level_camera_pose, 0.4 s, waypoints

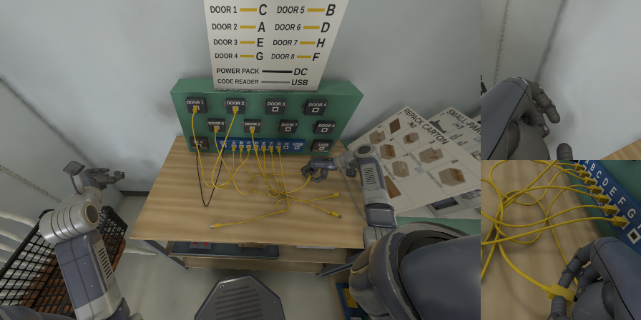R 309 600 425, -23 97 -12, -81 -12 57, 2, tips 18 34 107, 19 58 108, 7 45 62, -10 43 55, -22 41 51. L -424 426 335, 17 52 83, 97 3 -22, 15, tips 17 -26 107, 17 -68 108, 7 -44 74, -10 -40 66, -21 -39 59. Base. Head -9 48. Camera 648, 0 74 67, 100 0 0
R577650356477597488419488557002t500500500i500500500m500500500r500500500l500500500 L394606334517552583597503478015t500500500i500500500m500500500r500500500l500500500 B500500500 E500500

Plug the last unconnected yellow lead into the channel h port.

R573653350496596473400495496000t503520487i504483489l501499501 Lr500500499 E499500
